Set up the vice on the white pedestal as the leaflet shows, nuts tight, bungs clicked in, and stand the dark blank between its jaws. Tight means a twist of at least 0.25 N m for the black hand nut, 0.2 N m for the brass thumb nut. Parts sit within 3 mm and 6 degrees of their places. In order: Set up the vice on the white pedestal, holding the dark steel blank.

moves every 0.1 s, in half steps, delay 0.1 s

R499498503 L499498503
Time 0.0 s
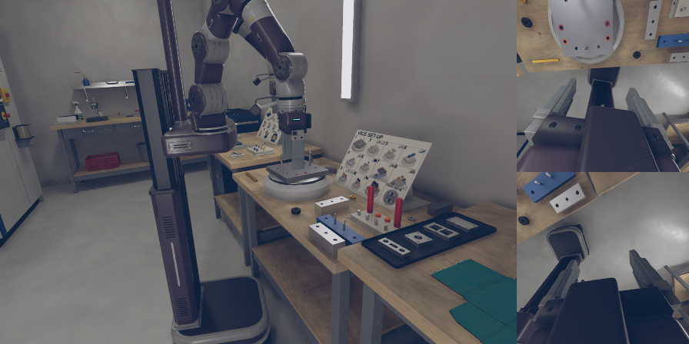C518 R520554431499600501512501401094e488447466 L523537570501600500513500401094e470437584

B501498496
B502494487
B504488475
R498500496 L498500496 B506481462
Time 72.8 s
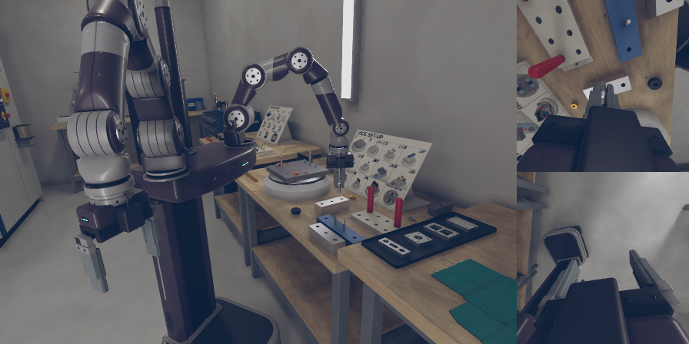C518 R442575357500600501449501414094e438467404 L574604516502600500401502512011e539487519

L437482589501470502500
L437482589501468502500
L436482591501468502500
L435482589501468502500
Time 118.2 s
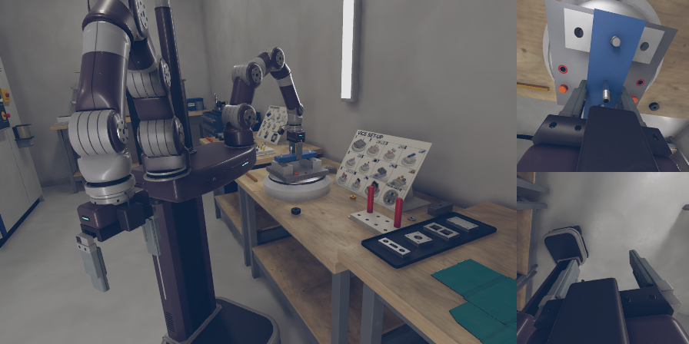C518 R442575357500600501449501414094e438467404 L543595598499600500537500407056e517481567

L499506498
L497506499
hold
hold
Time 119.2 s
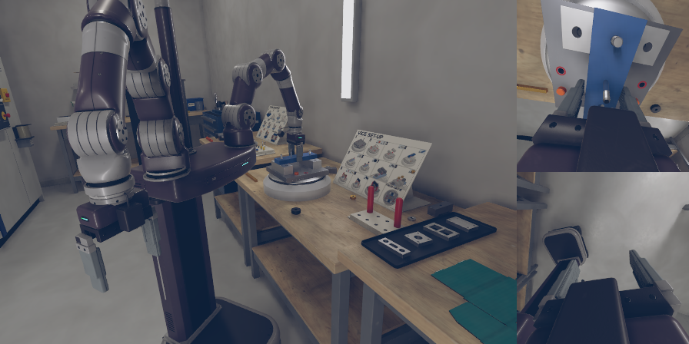C518 R442575357500600501449501414094e438467404 L543597598499600500537500407066e518483568

hold
hold
hold
L499498498
L498498496
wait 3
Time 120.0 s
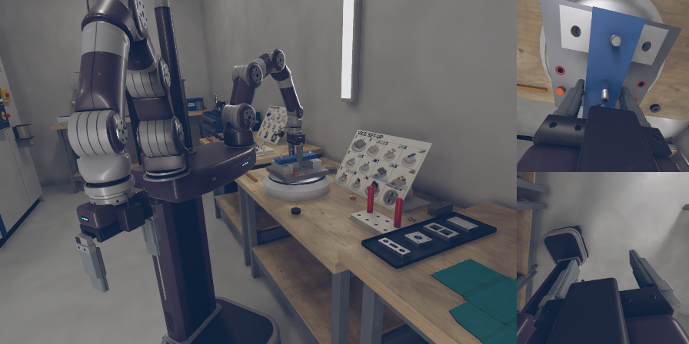C518 R442575357500600501449501414094e438467404 L543597597499600500537500407066e518483567

L500478500
L500454500
L498430501
L500414500
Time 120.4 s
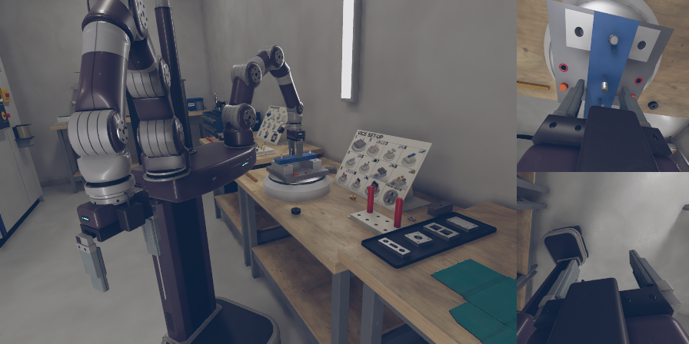C518 R442575357500600501449501414094e438467404 L543591597500600500537501407066e517480566

L499406498
L504406498
L526422496498502501500
L551446492498504501500
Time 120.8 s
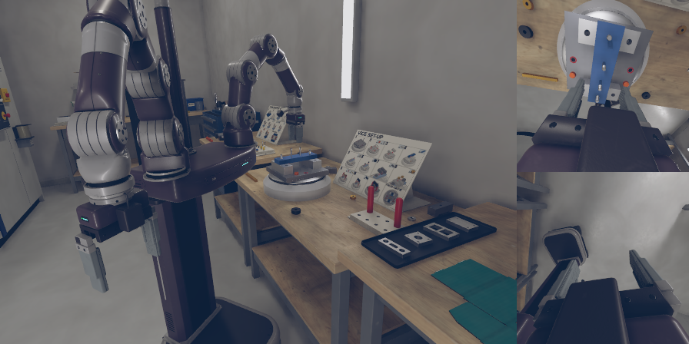C518 R442575357500600501449501414094e438467404 L544571597500600501537501407066e510470558

L555490492500504500500
L545526494500504500500
L525542498
L506540500
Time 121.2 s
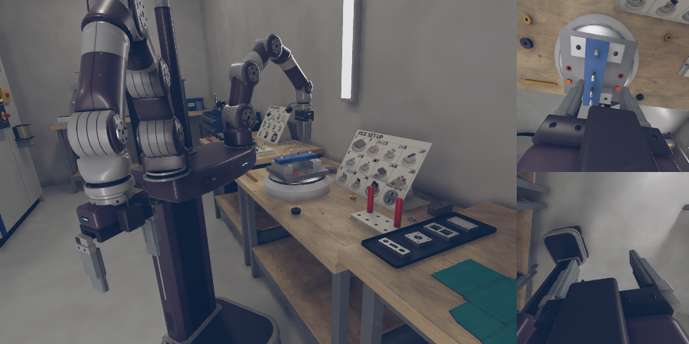C518 R442575357500600501449501414094e438467404 L554571595499600501535501406066e514471557

L498524501
hold
hold
hold
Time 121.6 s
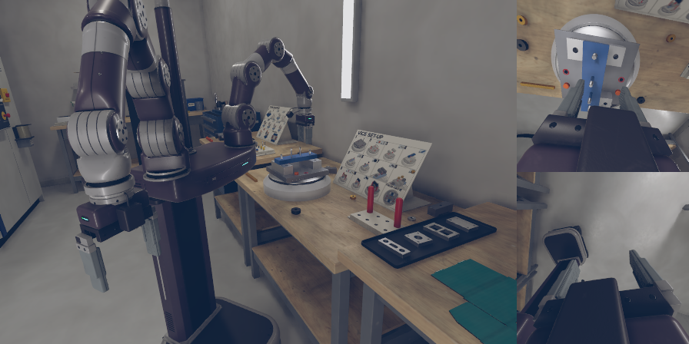C518 R442575357500600501449501414094e438467404 L555575596500600500534501406066e517473559

B500500499
B500503493
B500507482
B501512469
B501516457
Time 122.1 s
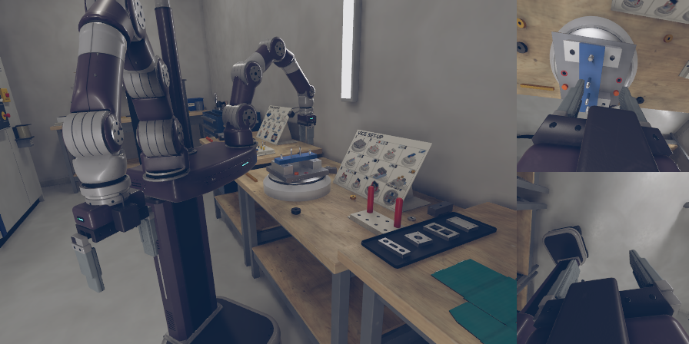C518 R439575358500600501447501415094e436467406 L558575594500600501532501405066e519473558

B501520446
B502523438
L500500500 B503526431
B503528426
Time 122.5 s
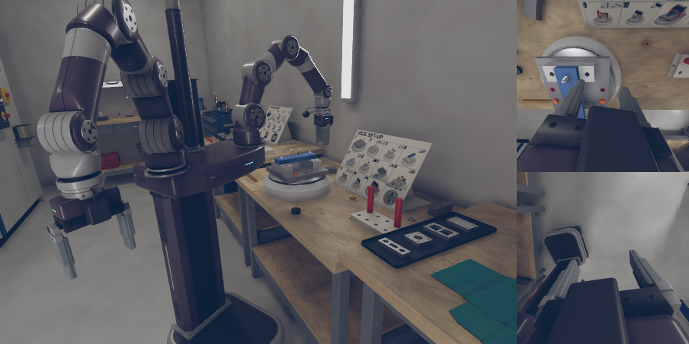C518 R423575368500600501435501424094e428467415 L576575582500600501517501402066e533473553

B503529423
B503529423
B502527427
B502526431
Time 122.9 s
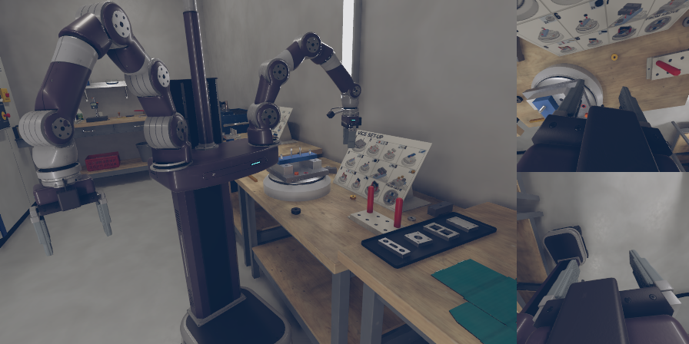C518 R403575385500600501419501441094e418467430 L601575560500600501495501400066e552473541

B502523438
B502520447
B501516458
B501511470
